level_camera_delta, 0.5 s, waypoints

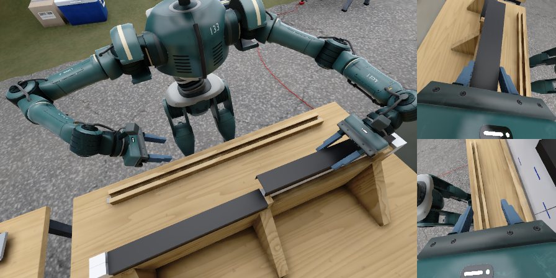R -179 494 316, 69 67 27, 36 1 -93, 62. L 302 508 273, -71 64 -28, -36 1 93, 52. Base. Camera 803, -7 82 57, 100 8 0

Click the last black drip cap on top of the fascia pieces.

R500500500 L514519484499500501490 B500500500
